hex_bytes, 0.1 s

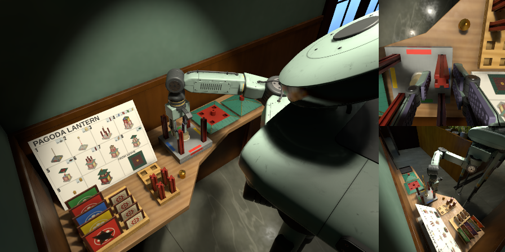R -67 719 797, 0 100 1, -80 0 -60, 35. Base. Camera 889, -2 66 75, 100 4 0

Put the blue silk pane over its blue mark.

80C80E73A7FE8007ABB4D800800800
